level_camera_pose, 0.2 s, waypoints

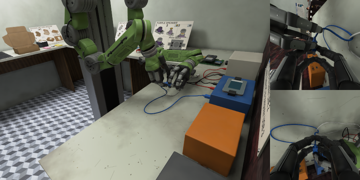R 112 304 604, 38 93 4, 60 -27 75, 0, tips 19 -5 147, 18 5 146, -18 13 146, -18 -13 146. L 155 307 578, -61 25 -76, 14 97 21, 5, tips 18 8 145, 18 -13 146, -18 -4 145, -18 5 145. Base. Camera 1244, -3 48 87, 100 7 0
R528576401538593504560473575000t500500500i500500500m500500500r500500500 L539577394439525424514597521005t500500500i500500500m500500500r500500500 B500500500

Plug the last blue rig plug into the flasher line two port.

Rt500532478i500459468m500458471r500541472 L539577394439525424514597521000t500497499i500506499m500505498r500495498
